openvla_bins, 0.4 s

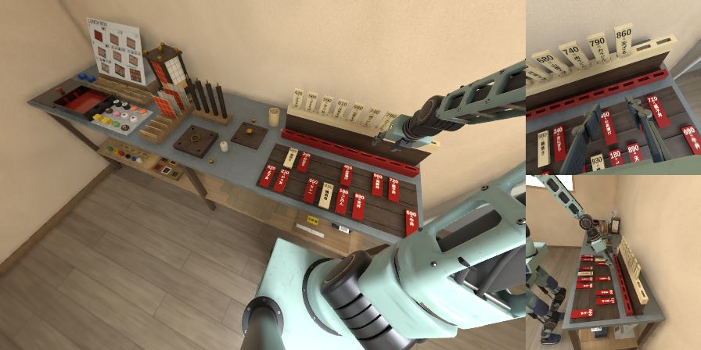R 459 -115 654, 23 7 97, 90 36 -24, 55. Base. Camera 718, 0 -53 -85

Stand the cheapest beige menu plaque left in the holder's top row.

74 173 137 77 105 136 101 128 128 128
